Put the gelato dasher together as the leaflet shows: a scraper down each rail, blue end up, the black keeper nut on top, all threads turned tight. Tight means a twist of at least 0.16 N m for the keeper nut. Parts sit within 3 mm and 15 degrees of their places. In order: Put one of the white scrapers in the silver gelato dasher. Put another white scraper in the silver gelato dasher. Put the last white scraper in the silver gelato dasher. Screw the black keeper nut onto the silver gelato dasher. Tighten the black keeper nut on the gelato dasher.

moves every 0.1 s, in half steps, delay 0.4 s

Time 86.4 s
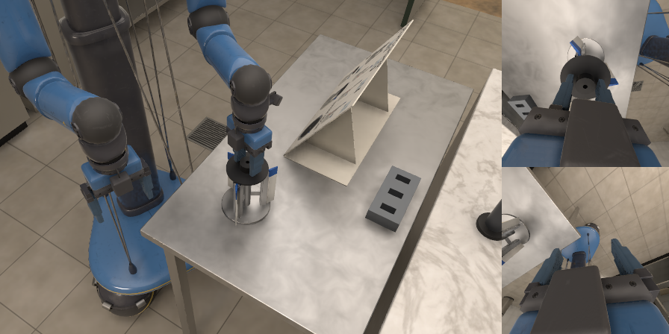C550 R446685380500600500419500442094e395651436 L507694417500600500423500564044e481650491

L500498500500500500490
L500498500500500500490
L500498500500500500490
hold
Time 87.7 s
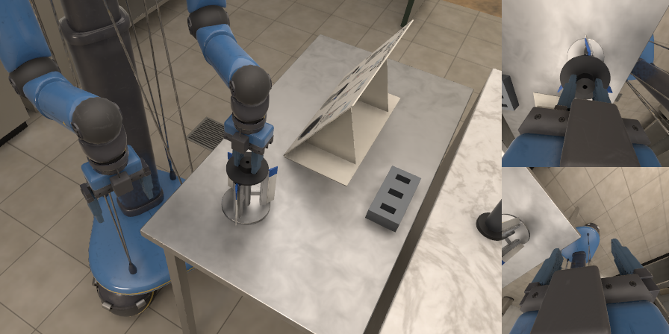C550 R446685380500600500419500442094e395651436 L507694417500600500415500553034e481650491

L500518500500574500500
L500518500500566500500
L500518500500556500500
L500518500500548500500
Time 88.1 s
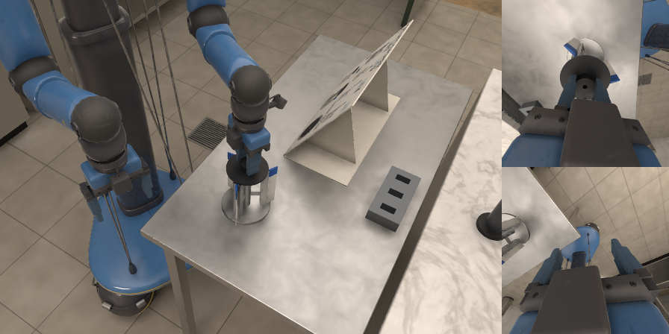C550 R446685380500600500419500442094e395651436 L507694417500600500459500591034e481650491

L500518500500540500500
L500518500500536500500
L500518500500532500500
L500518500500530500500
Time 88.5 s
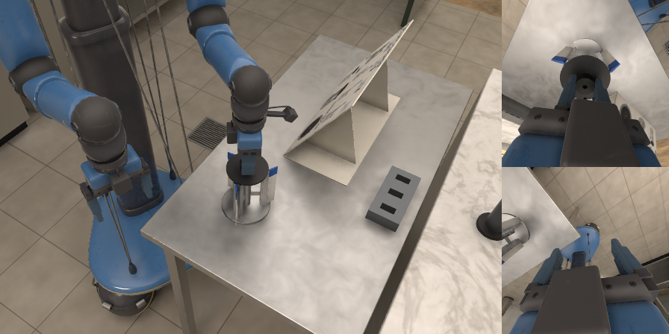C550 R446685380500600500419500442094e395651436 L507694417500600500501500600034e481650491

L500518500500528500500
L500518500500528500500
L500518500500530500500
L500518500500530500500
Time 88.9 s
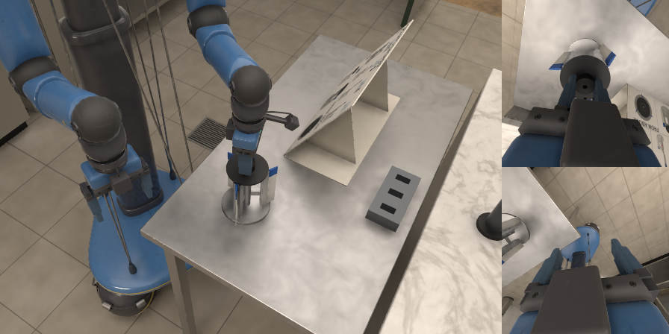C550 R446685380500600500419500442094e395651436 L507694417500600500525500597034e481650491

L500518500500530500500
L500518500500530500500
L500518500500530500500
L500518500500528500500
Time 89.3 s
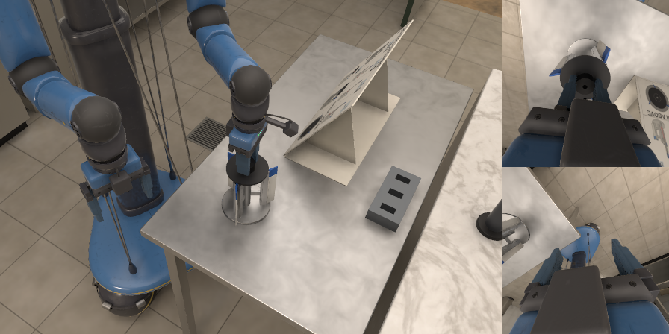C550 R446685380500600500419500442094e395651436 L507694417500600500544500590034e481650491

L500520500500522500500
L502502499500500500500
hold
hold
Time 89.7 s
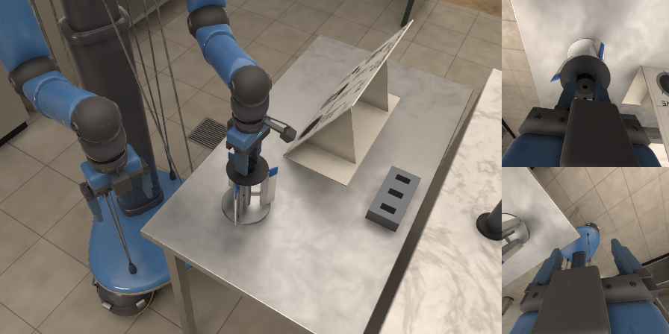C550 R446685380500600500419500442094e395651436 L507694417500600499561500580034e481650491

hold
hold
hold
hold
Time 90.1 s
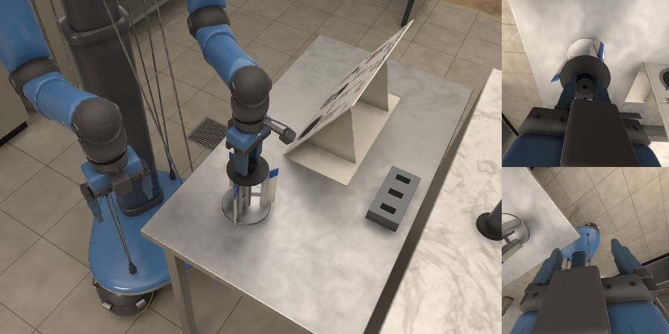C550 R446685380500600500419500442094e395651436 L507695417500600499561500579034e481650491

L501502498500498500522
hold
hold
hold
hold
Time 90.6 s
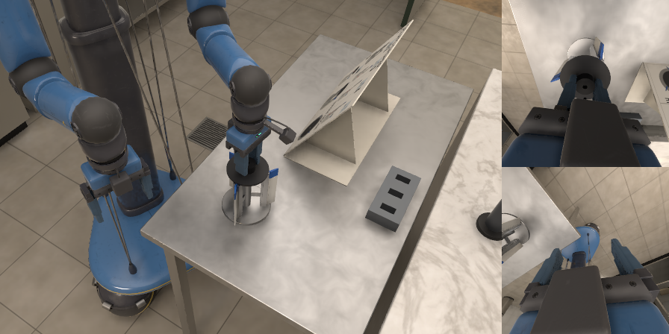C550 R446685380500600500419500442094e395651436 L507695417500600499561500580034e481650491

hold
L499498502
L499498502
hold
hold
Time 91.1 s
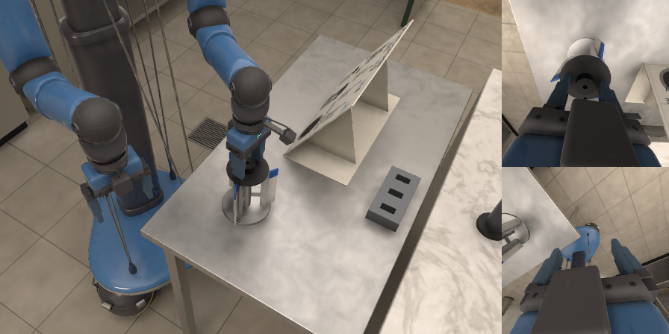C550 R446685380500600500419500442094e395651436 L508695416500600500560500580056e481650491

hold
hold
hold
L500502500
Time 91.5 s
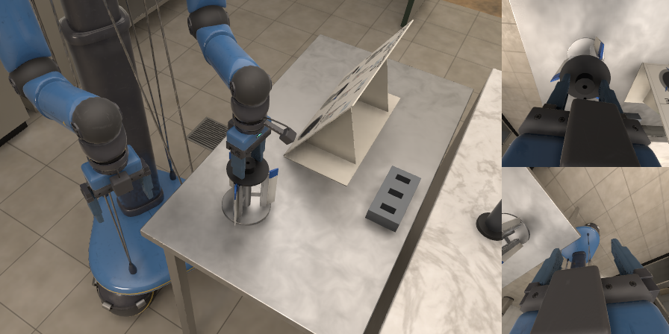C550 R446685380500600500419500442094e395651436 L508695417500600499560500580056e481650491

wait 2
L500484500
L500468500
L499448502498496499500
L498436506496488499500
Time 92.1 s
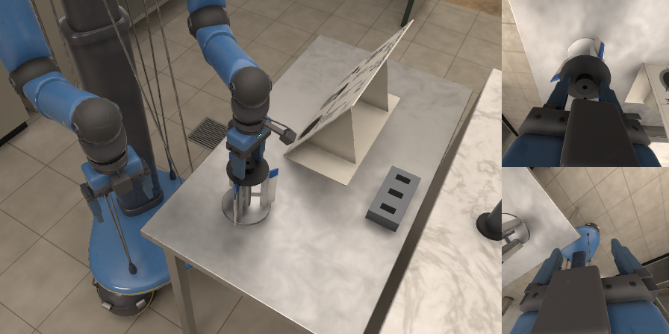C550 R446685380500600500419500442094e395651436 L508695417500600499560500580056e481650491

L494442513490472499500
L492458519484460497500
L495472517486466498500
L497482512492478500500
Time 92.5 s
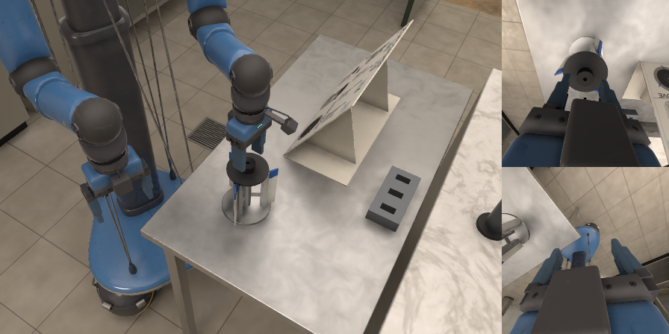C550 R446685380500600500419500442094e395651436 L508684417501600498557501582056e481650490

L498492506496488499500
hold
hold
hold
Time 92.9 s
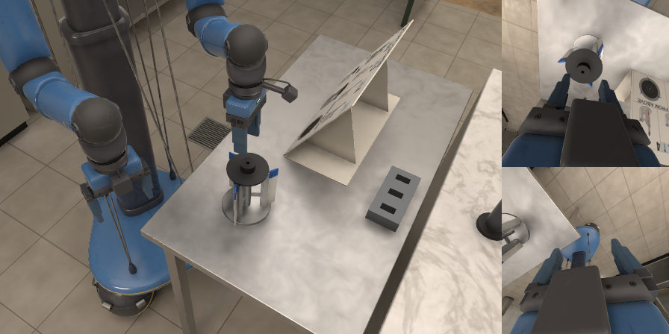C550 R446685380500600500419500442094e395651436 L506677420504599488536510593056e479651496

hold
hold
hold
hold
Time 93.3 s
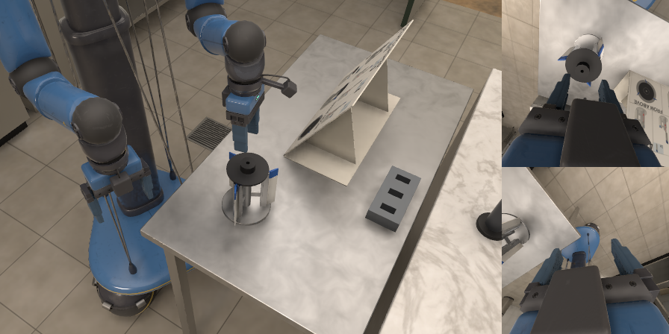C550 R446685380500600500419500442094e395651436 L506677420504599488534510594056e479651496

hold
hold
hold
hold
hold
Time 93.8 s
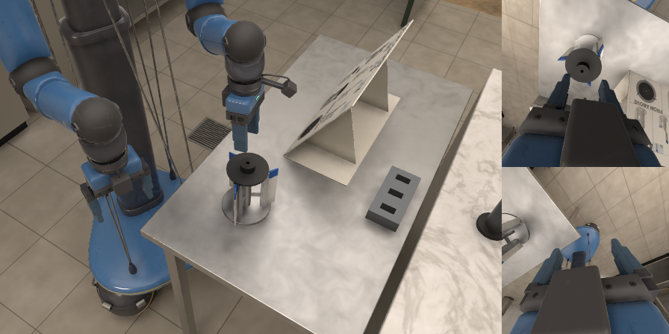C550 R446685380500600500419500442094e395651436 L506677420504599488534510594056e479651496

hold
hold
hold
hold
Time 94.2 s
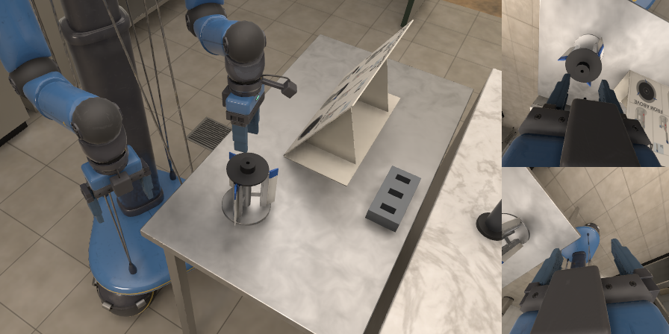C550 R446685380500600500419500442094e395651436 L506677420504599488534510594056e479651496

hold
hold
hold
hold
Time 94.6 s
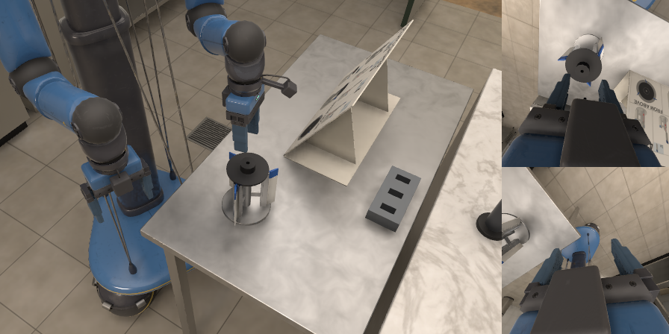C550 R446685380500600500419500442094e395651436 L506677420504599488534510594056e479651496

done
